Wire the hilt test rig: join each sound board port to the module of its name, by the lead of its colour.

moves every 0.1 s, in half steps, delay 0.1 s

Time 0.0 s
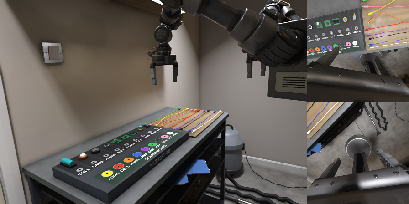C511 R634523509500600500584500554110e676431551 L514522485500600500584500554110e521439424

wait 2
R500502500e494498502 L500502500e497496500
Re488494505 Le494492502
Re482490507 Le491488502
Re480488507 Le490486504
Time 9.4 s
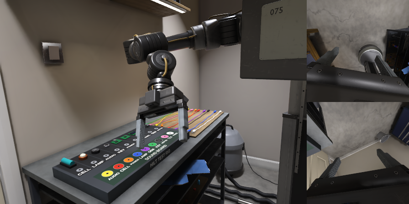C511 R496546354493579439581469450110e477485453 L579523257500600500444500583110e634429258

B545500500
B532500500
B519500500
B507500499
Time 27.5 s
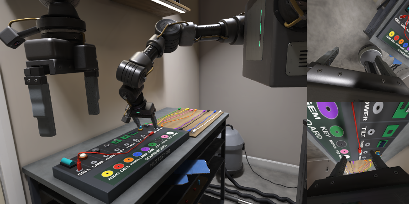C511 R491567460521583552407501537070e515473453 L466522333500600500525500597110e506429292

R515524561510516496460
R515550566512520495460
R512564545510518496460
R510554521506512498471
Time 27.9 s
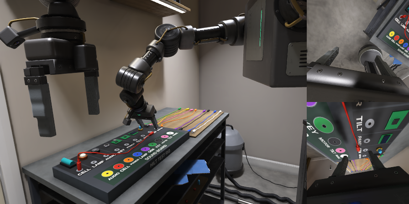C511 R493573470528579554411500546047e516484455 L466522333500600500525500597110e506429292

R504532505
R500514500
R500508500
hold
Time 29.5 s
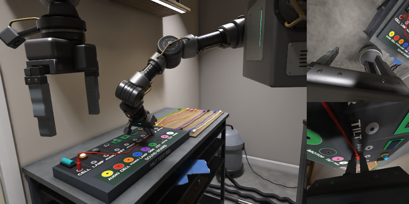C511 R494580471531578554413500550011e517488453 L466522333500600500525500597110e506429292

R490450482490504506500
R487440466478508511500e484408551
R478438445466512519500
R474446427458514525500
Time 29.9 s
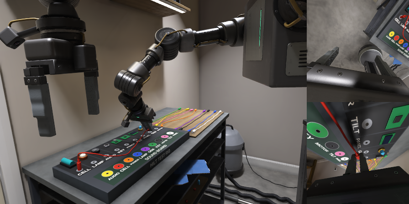C511 R492570467528584546415500553011e515473461 L466523333500600500525500597110e506429292

R469460416454514532500
R465470408452514533500e507456584
R464480404452514533500e509476574
R465486401455516534500
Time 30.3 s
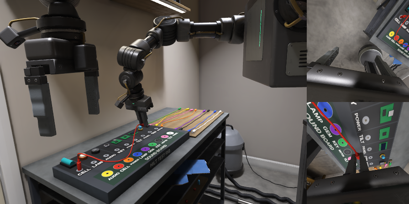C511 R486562450511598516420499560011e516463477 L466522333500600500525500597110e506429292

R465492401456516535500
R463494400456516538500
R462498401456514538500
R462502401457514539500e503546531
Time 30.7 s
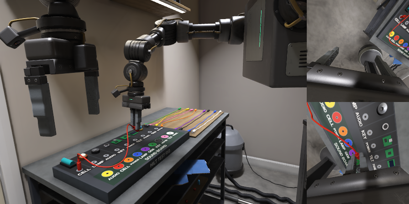C511 R479560430487598487427499568011e517468487 L466522333500600500525500597110e506429292

R462510401460516540500
R463518402462516541500
R467532410460514543500
R471542427463514543500e518608508
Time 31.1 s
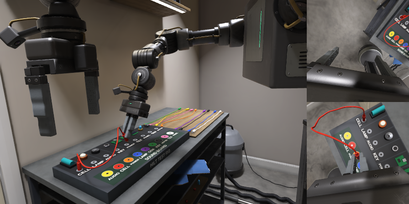C511 R471563410459584465434500575011e518482489 L466522333500600500525500597110e506429292

R482546455469514537500
R492542478477512531500
R498532494487506519500
R500518500
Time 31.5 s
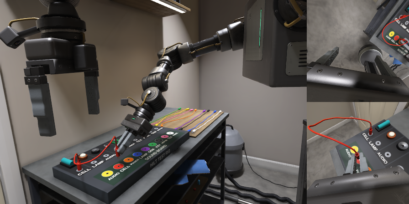C511 R468571402439564454441501581011e522499491 L466523333500600500525500597110e506429292

hold
hold
R500502500
hold
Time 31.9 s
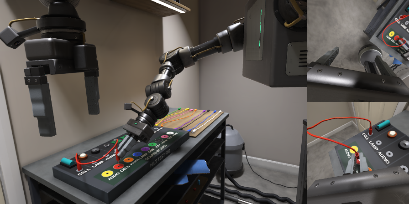C511 R467572402437563454441500581011e523499491 L466523333500600500525500597110e506429292

hold
R502508499
R503516500
R503518500
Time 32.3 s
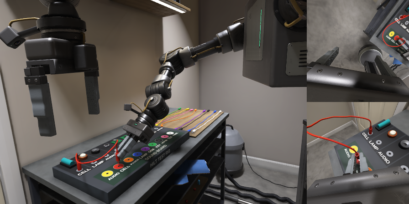C511 R468574402438563454441500581011e523501491 L466522333500600500525500597110e506429292

R501514502
R500514500
R500516500
R500520500e501508492
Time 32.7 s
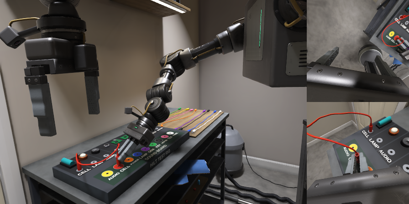C511 R468576402437562454441500581011e524503491 L466522333500600500525500597110e506429292

R501524502e501508492
R503530500e502510493
R504536502
R504544502
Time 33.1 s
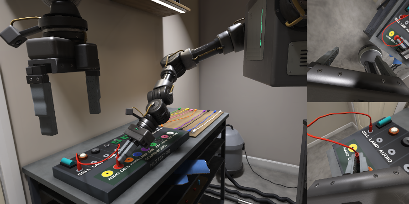C511 R467576402435560453441500581011e524504491 L467522333500600500525500597110e506429292

R504550502
hold
R504546502
hold
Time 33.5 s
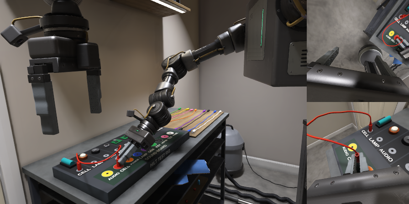C511 R468578402435559453441500581011e525505491 L467522333500600500525500597110e506429292

hold
R503524500
R500508500
R500500500
R502496499e493484495
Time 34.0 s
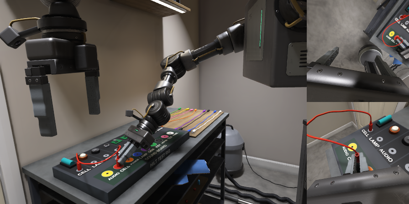C511 R467578402437563454441500581011e524504491 L466523333500600500525500597110e506429292

R502494499
hold
hold
hold
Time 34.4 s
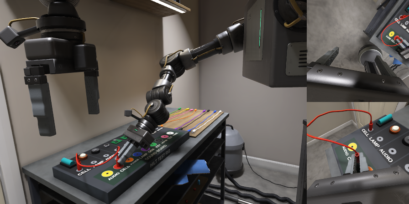C511 R467578402437563454441500581011e523503490 L466522333500600500525500597110e506429292

R503494500500500500511
hold
hold
hold
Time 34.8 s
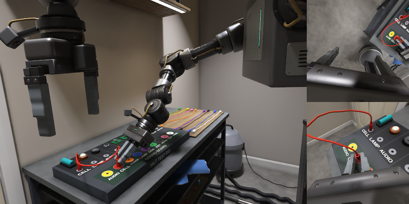C511 R467577401437563454441500581022e523502490 L466522333500600500525500597110e506429292

R505498506
R513490512
R524478524
R536468538
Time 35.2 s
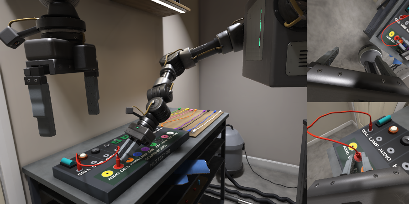C511 R470575404438563454441500581022e524501493 L466523333500600500525500597110e506429292

R541464554504494505500e511466562
R543464568513482512500e515454572
R538468578525468520500e520446578
R535474583534456527500e529450583
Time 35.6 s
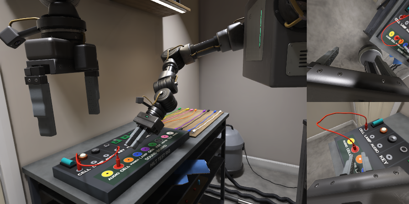C511 R478567416438563453433488573022e527493507 L466522333500600500525500597110e506429292

R531478587537450531500e543468587
R527482593539446535500e553476589
R526486594540446537500e564484593
R523490594538446538500e568488584
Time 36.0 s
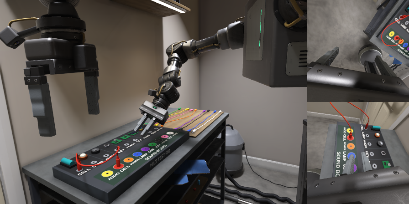C511 R484563435441562448419455538022e537487525 L466522333500600500525500597110e506429292

R519492592538446538500e572496578
R515494593537446540500e572490570
R515496593538446541500e575496565
R513498592537446542500
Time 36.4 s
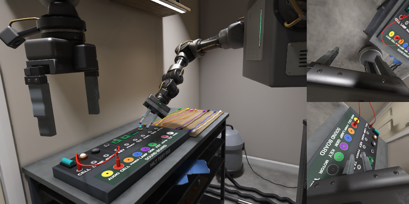C511 R488562453445561443429430494022e551485540 L466522333500600500525500597110e506429292

R513500592537446542500
R510500591535448544500e558488540
R512502590534448542500e557492535
R510504591534448542500e552496529
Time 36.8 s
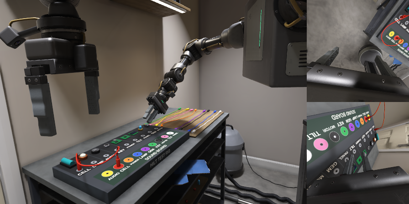C511 R490562472449560438461420454022e564483548 L466522333500600500525500597110e506429292

R512502590532448543540e549492526
R513506589532448546540
R512506587531448548540
R513508589531448548540e533498514
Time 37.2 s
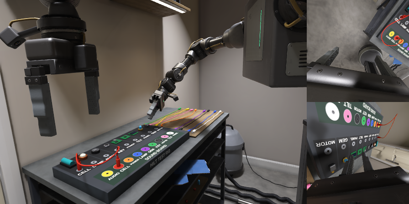C511 R493563489454559434506428431039e572481552 L466522333500600500525500597110e506429292

R513508589531448548531e525500510
R518512588529448546500e519506507
R516514586528448547500
R516518586526450549500
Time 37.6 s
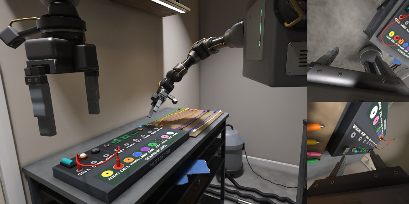C511 R496565507459558430552452430070e576482554 L466522333500600500525500597110e506429292

R515522582526450551500e499516498
R516526573526450551500
R514530556522454547500
R510530536518460540500
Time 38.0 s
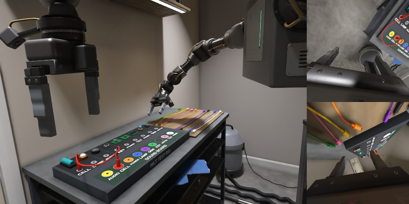C511 R499570522464557427584487448070e575485553 L466522333500600500525500597110e506429292

R506526519512474526500
R502512506506488513500
hold
hold
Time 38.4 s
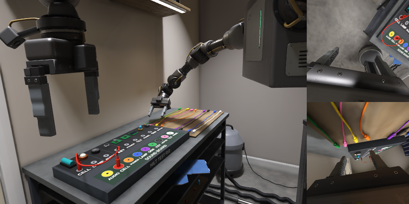C511 R500573524466557425591500458070e573487552 L466522333500600500525500597110e506429292

hold
R502540499500498500460
R503576497500494500460
R505574496500494500460
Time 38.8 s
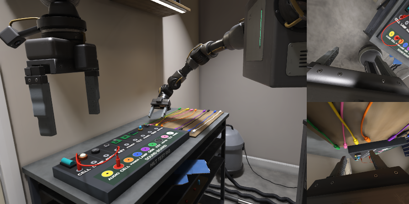C511 R500580524467557425592500460055e570493550 L466522333500600500525500597110e506429292

R500540500500498500470
R501516502
R504512499502500499474
hold
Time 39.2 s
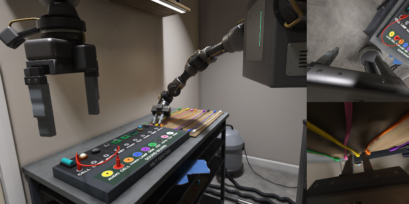C511 R501586524468557424592500461012e569498547 L466522333500600500525500597110e506429292

hold
hold
hold
hold
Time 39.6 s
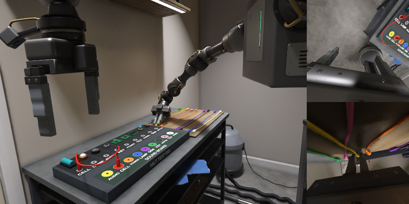C511 R500586524468557425592500461011e569498547 L466522333500600500525500597110e506429292

hold
R500480500
R499458498499502498500
R496432493498510491500
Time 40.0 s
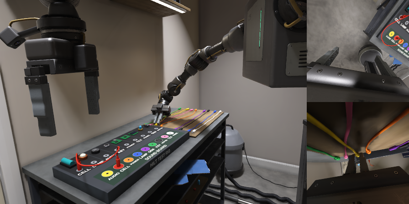C511 R500582524468557425592500460011e570494549 L466522333500600500525500597110e506429292

R493416485494518481500
R486396478491526471500e534424527
R482390473490532464500
R478386466487536461500
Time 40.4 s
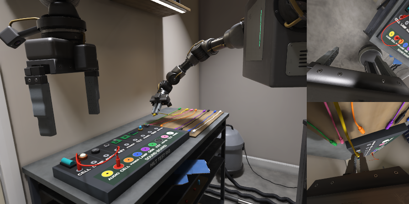C511 R498563520465559428582482446011e576480554 L466522333500600500525500597110e506429292

R477392462487538461500
R475392456486538462500
R474394454487538464500
R472396450486540462500
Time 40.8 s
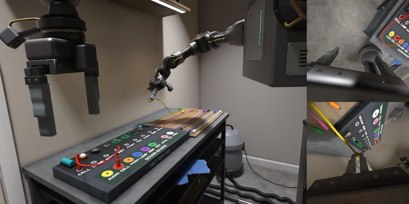C511 R493541512462563432557457430011e580470556 L466522333500600500525500597110e506429292

R471398448484540463500
R470402444486540465500e488458495
R469404442486540465500e481452490
R468406438484540466500
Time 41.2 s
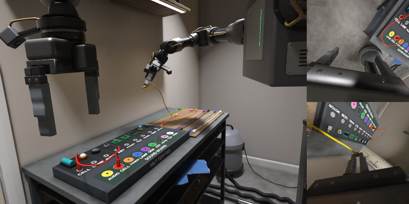C511 R487521501460566436523440423011e578461555 L466522333500600500525500597110e506429292

R468410435483542465500
R465412429484542466500
R464418425484542466500
R462426419482542468500
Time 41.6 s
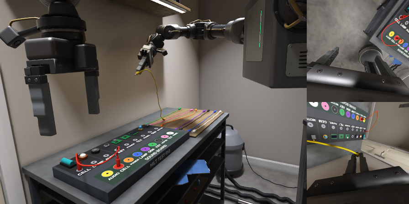C511 R480504487457568441486430430011e570453550 L466522333500600500525500597110e506429292

R459438413482542468500
R457452408482544468500
R455466402481544469500e425466441
R455486396482544470500
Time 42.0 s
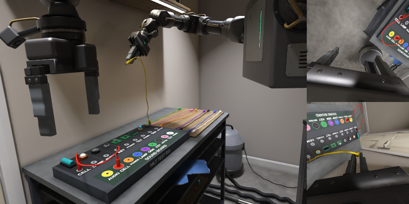C511 R471494469456571445452430448011e556446540 L466522333500600500525500597110e506429292

R455508396482544470500
R457538402482546470500
R460560411481546472500
R466580421481546472500
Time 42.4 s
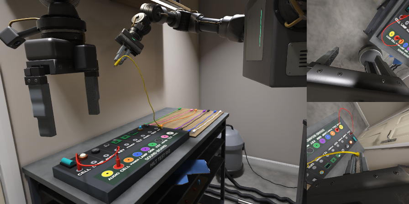C511 R463499449455574450426438475011e540447526 L466523333500600500525500597110e506429292

R471592433481546472500e442550442
R478602445481546475500e452558451
R482608452481546475500
R484612461481546475500
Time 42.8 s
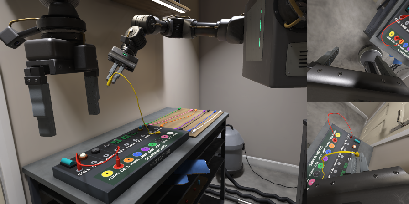C511 R458519437454576455413452509011e529459516 L466522333500600500525500597110e506429292

R486614462481546475500
R486614465482546476500
R488614465482546476500
R491614468480548477500e485582455
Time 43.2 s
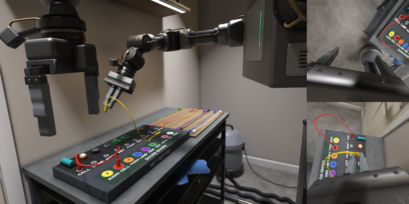C511 R455542430454579459414471542011e524477506 L466522333500600500525500597110e506429292

R491614471480548477500e488580450
R492608475480548477500
R496594480482546479500
R500576487484540482500
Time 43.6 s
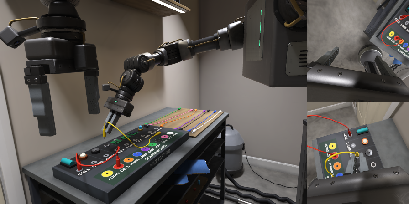C511 R453564424454581464430492571011e522492497 L466523333500600500525500597110e506429292

R501556492488532486500
R500532497493518492500
R502516499
hold
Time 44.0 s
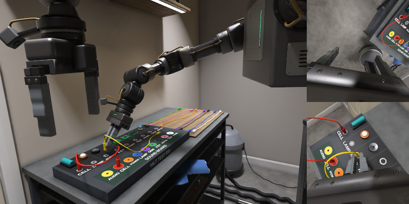C511 R453572423454582466441500581011e523499493 L466522333500600500525500597110e506429292

R500500500
hold
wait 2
R501508502
R503514503
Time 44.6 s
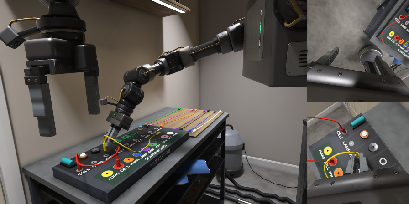C511 R453573423454582466441500581011e523499493 L466522333500600500525500597110e506429292

R504518502
R501514502
R501514502
R500514500
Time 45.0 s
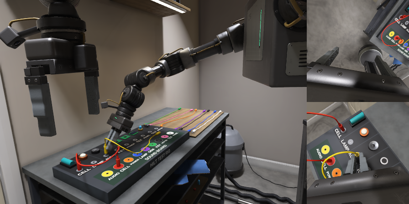C511 R453575424454582466441500581011e524501493 L466522333500600500525500597110e506429292

R501520502
R501524502
R501530502
R504536502 L497502500
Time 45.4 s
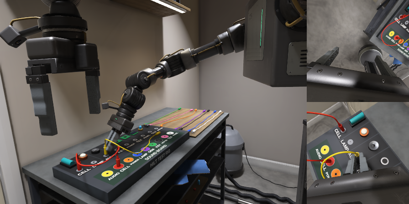C511 R453576424452581466441500581011e524503493 L466522333500600500525500597110e506429292

R504544502e501512489
R505548503
R504548505
hold
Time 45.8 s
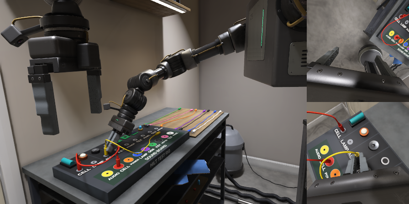C511 R453577424450579465441499581011e525503494 L467522333500600500525500597110e506429292

hold
hold
R504542502
R504532502
R501514502
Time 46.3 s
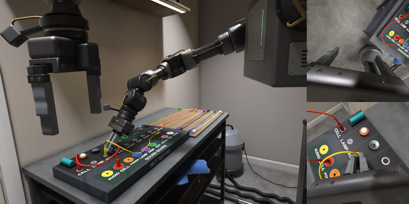C511 R453578424451580465441499581011e525503494 L467522333500600500525500597110e506429292

R500504500
R500498500
R500494500
R502494499500500500500
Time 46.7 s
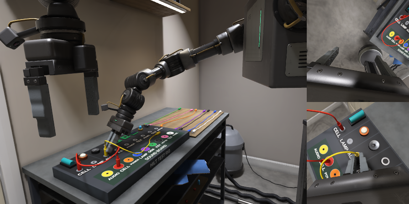C511 R453578423454582466441500581011e524502493 L466523333500600500525500597110e506429292

hold
hold
hold
R501494502498500501511
hold
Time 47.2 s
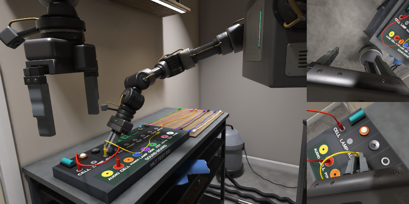C511 R453578423454582466441500581011e524502493 L466522333500600500525500597110e506429292

hold
hold
R504500502
R507492505
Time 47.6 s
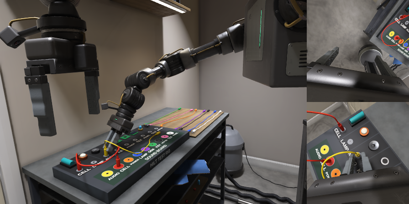C511 R453576424454582466441500581022e524502493 L466522333500600500525500597110e506429292

R515478511
R525462523
R536452532502500499500
R545448543508496491500e503452543
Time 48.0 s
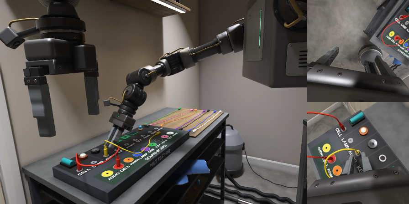C511 R457571427453582466441500581022e525498500 L466523333500600500525500597110e506429292

R552446550514492480500e495432531
R555452558522490470500e486422512
R558462564530488464540
R557470569534486460540
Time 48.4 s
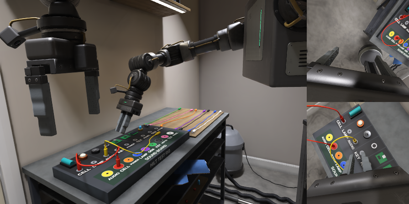C511 R467561437467591474437500578022e524485504 L466523333500600500525500597110e506429292

R559478574534486460540e481428472
R558488576535486461535e481424466
R557496578537486460500e479424452
R555504579538486462500e481436445
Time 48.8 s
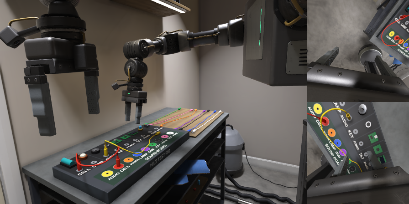C511 R478558451493600494430500571070e520471499 L466523333500600500525500597110e506430292

R553502576538486464500e482440433
R553512576539486466500e482460428
R550514573539486466500e482480418
R546526566542486466500e481502402
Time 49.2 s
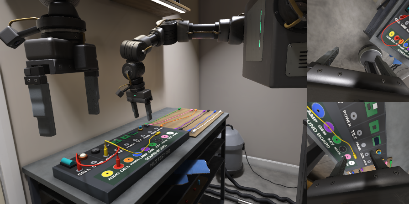C511 R489559467517597520423500564070e517462485 L466522333500600500525500597110e506429292

R537530555540486470500e485528397
R523532536536488474500e488550397
R513528518528490481500e495558412
R504520505516494488500e499540440
